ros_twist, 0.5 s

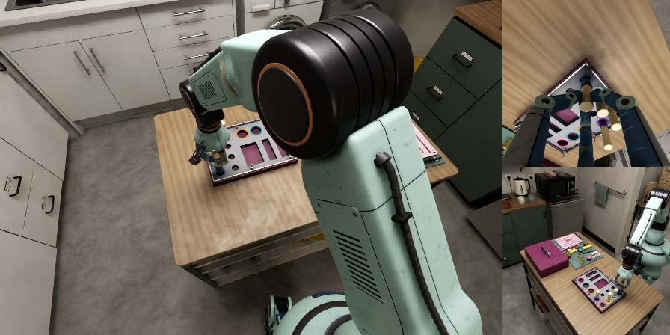R 416 370 106, 1 0 -100, 71 71 1, 15, tips 0 -15 146, 13 8 146, -15 8 146. Base. Head 7 59. Camera 37 218 701, 52 6 -85, 12 -99 0

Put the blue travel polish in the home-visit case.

twist: {linear: {x: -0.002, y: -0.001, z: -0.017}, angular: {x: 0.00, y: 0.00, z: 0.00}}
gripper: {position: 0.000}
thumb: {thumb_x: 0.000, thumb_y: 0.000, thumb_z: 0.000}
index: {index_x: 0.000, index_y: 0.000, index_z: 0.000}
middle: {middle_x: 0.000, middle_y: 0.000, middle_z: 0.000}
cmd_vel: {linear: {x: 0.000, y: 0.000}, angular: {z: 0.000}}
head: {pan: 0.00, tilt: 0.00}
